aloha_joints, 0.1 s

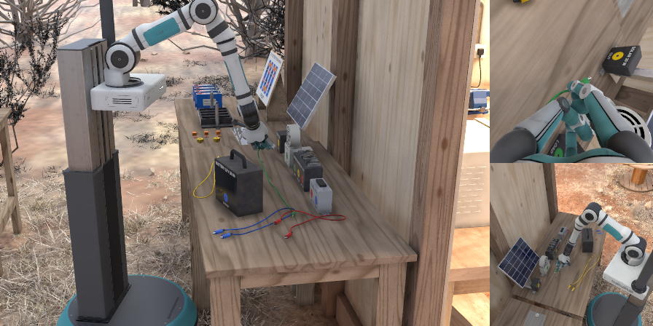R joints -8 55 108 83 34 -77, 555 209 82, 11 58 -81, 98 7 18, 29, tips 0 31 92, 7 -7 148, 2 9 148, -16 22 108, 16 4 108. Torso joints 872. Base. Camera 875 -2268 897, -14 93 -33, 99 15 -1
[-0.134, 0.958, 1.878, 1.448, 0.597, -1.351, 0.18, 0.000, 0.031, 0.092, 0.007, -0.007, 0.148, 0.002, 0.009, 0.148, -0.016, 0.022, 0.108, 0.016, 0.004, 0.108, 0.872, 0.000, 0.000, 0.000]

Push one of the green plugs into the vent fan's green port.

[-0.169, 0.929, 1.949, 1.719, 0.512, -1.399, 0.09, 0.000, 0.028, 0.101, 0.001, 0.001, 0.145, 0.004, 0.001, 0.145, -0.016, 0.022, 0.108, 0.021, 0.006, 0.096, 0.872, 0.000, 0.000, 0.000]
